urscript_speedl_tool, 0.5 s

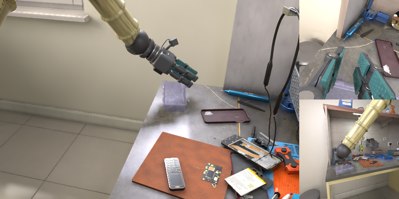R 149 490 939, 83 56 -6, -7 0 -100, 29. Camera 563, 0 53 85, 100 0 0

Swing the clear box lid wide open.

speedl(in_tool([0.031, 0.070, -0.009, 0.00, -1.17, 0.01]), a=5)
rq_move(189)
